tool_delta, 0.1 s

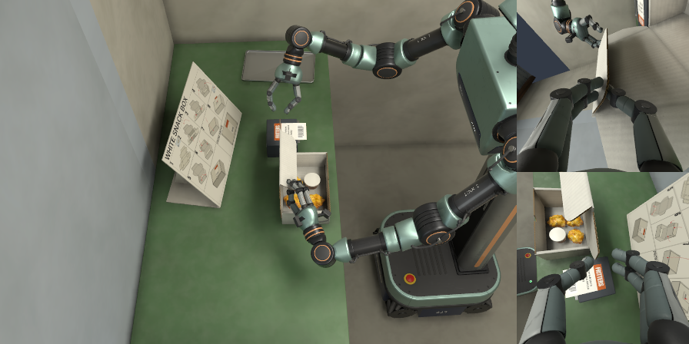R -6 1363 1156, -27 75 -61, -96 -21 17, 26, tips 0 -22 146, 12 21 146, -12 21 146. L 20 1394 870, -37 -18 91, -42 91 1, 0, tips 0 8 145, 12 -7 147, -12 -13 148. Base. Camera 2368, -5 83 55, 100 6 0

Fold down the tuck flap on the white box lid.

R500500500500500500501t500500500i500500500m500500500 L505492497493501486501t500501500i500499500m500501499 B500500500
